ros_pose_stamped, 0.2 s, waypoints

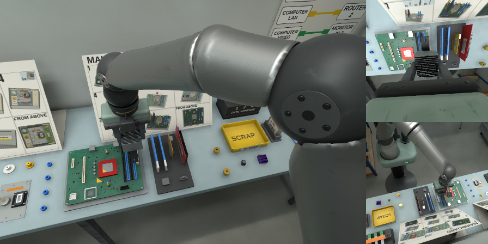R 505 281 159, 0 0 -100, 0 -100 0, 54. Base. Camera 135 258 668, 60 -20 -78, -24 -97 6
pose: {position: {x: 0.5054, y: 0.2810, z: 0.1594}, orientation: {x: 1.000, y: 0.002, z: 0.000, w: 0.001}}
gripper: {position: 0.0536}
base: {forward: 0.0000, left: 0.0000, turn_left: 0.000}

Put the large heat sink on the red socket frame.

pose: {position: {x: 0.5013, y: 0.3273, z: 0.1454}, orientation: {x: 1.000, y: 0.003, z: 0.001, w: -0.001}}
gripper: {position: 0.0436}
base: {forward: -0.0001, left: 0.0000, turn_left: 0.000}
